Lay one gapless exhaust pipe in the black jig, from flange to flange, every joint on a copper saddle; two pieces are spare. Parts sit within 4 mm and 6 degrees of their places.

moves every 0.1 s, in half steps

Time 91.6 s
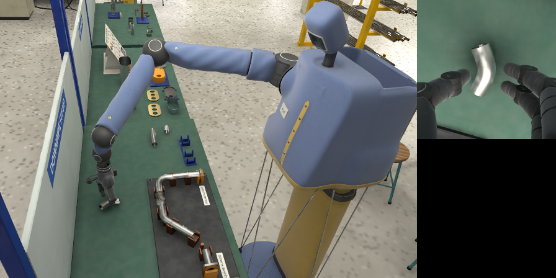C537 R407796521500600500446500584046t500465677i515534678m485533678e458649597

R504534498
R504524500
R502518500
R502508498
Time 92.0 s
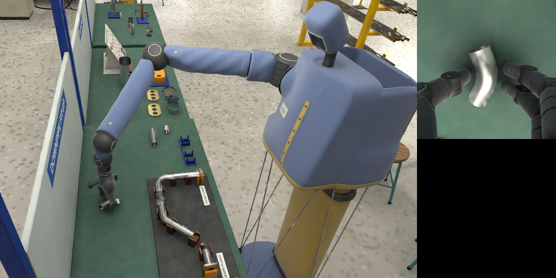C537 R407803521499600500447500585046t500465677i515534678m485533678e458653596

hold
hold
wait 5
Rt500508500i500492500m500492500
Rt500512500i500488500m500488500
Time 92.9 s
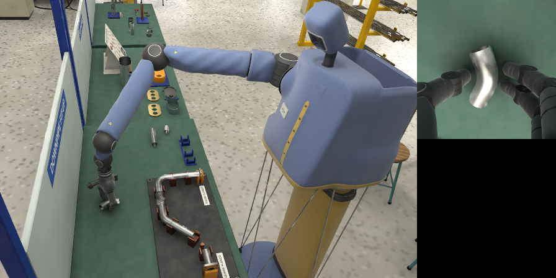C537 R407803521499600500446500584043t500467677i515532678m485532678e458653596

Rt500512500i500488500m500488500
Rt500502500i500498500m500498500
Rt500508497i500495498m500494498
Rt500516494i500489496m500488496
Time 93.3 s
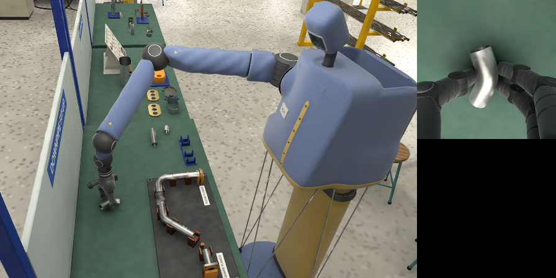C537 R407803521499600500446500584026t500475677i515524678m485524678e458653596

Rt500520491i500485494m500484494
Rt500519492
R502488498t500519492i500484495m500483494
R502472498
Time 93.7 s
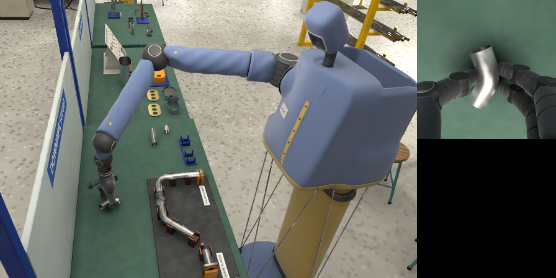C537 R407802521499600500446500584023t500477675i515523677m485523678e458653596

R504454498
R508436498500502500500
R520418491500508500500
R535404481500520500500
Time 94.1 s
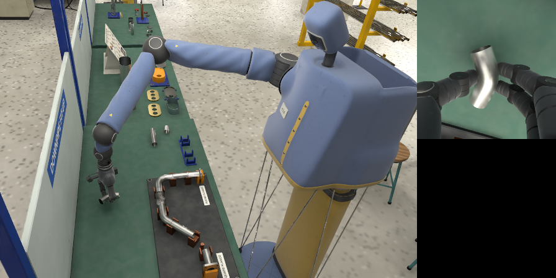C537 R408790520499600500448500586023t500477675i515523678m485523678e458645600

R559408468500532498500
R587428456502542498500
R607456447502548498500e500494490
R614478441500548498500e498508484
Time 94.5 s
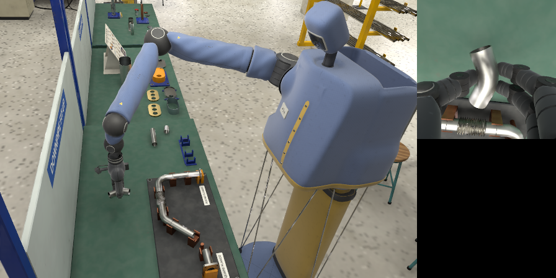C537 R425775512499600500475500597023t500477675i515523678m485523678e459639602

R616492441500548500500e495520478
R618498441500548500500e495524472
R618498441500548498500e495524464
R618498441500548498500e495526460
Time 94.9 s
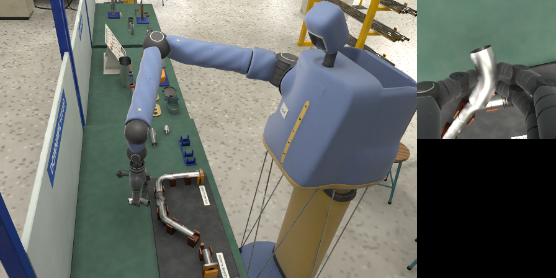C537 R449775500499600500510500600023t500477675i515523678m485523678e458642597

R618496441500548498500e495526456
R618500441500548498500e497530448
R616498441500548500500e498528440
R616498441500548500500e500530434
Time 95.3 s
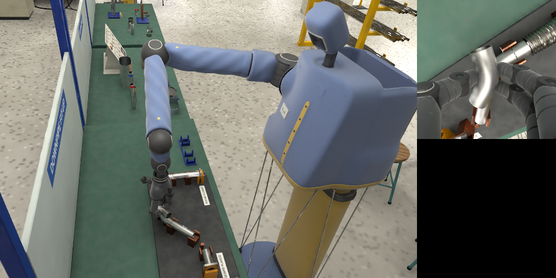C537 R473775488499600500543501590023t500477675i515523678m485523678e458647585

R618496441500548500500e502528428
R618500441500548500500e506506416
R614500443500546500500e513484402
R611502445500542500500e515494406
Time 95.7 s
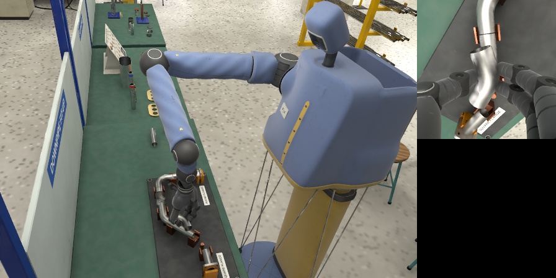C537 R497775475498600500571501570023t500477675i515523678m485523678e460648566

R597508451500530498500e516518422
R577512462500518498500
R553514475
R536516483498502500500
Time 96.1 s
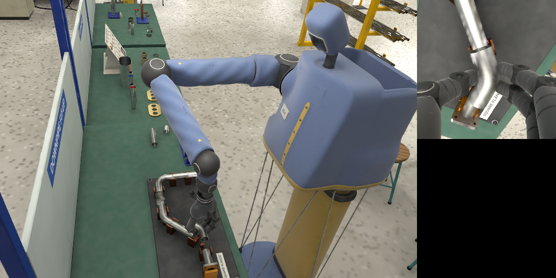C537 R514778467499600500581501558023t500477675i515523678m485523678e463652551

R520516491
R510506496
hold
R502496498
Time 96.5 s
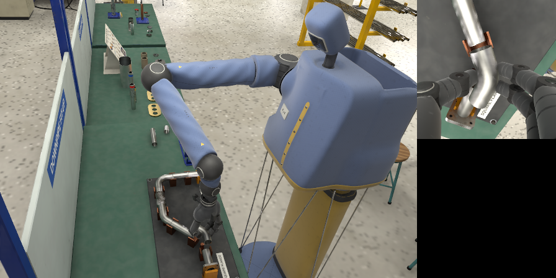C537 R516780466499600499581501558023t500477675i515523678m485523678e463654549

hold
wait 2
R502500498
hold
hold
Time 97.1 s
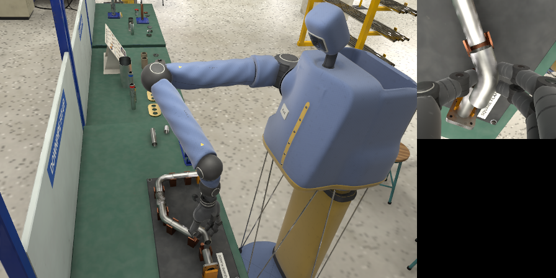C537 R516781466499600499581501558023t500477675i515523678m485523678e463654549

hold
R502510500502500498500
R504522498
R504528498502500498500
R504528498
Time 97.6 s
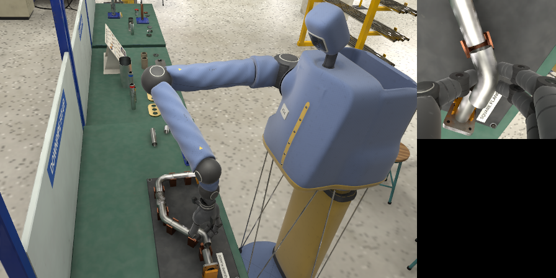C537 R516785466500600500581500558023t500477675i515523678m485523678e463657548

R500524498
R498520496
R498518496
R498516496t500518493i500483494
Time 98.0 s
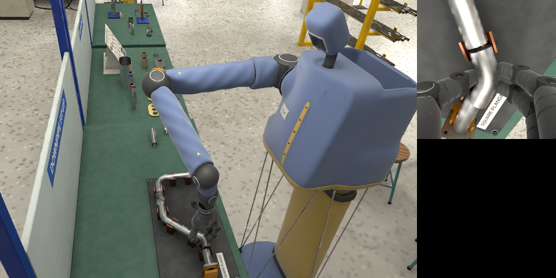C537 R515790465500600501581499558023t500477675i515523678m485523678e464661548

R500514496
R500512498
R502506498
hold
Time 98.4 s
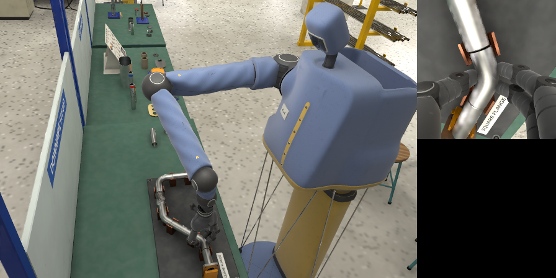C537 R515793465500600501581499558023t500477676i515523677m485523678e464663548

hold
hold
Rt500509497i500492497m500491497
Rt500500499i500499500m500499500
R502496500t500499500i500501500m500502500
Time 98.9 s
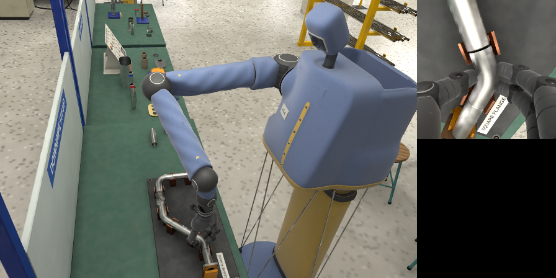C537 R515793465500600500581499558025t500476676i515523678m485523678e464663548

Rt500498500i500503500m500503500
R502494498t500498500i500504500m500504500
R502492498t500492500i500508500m500508500
R502486498t500492500i500508500m500508500
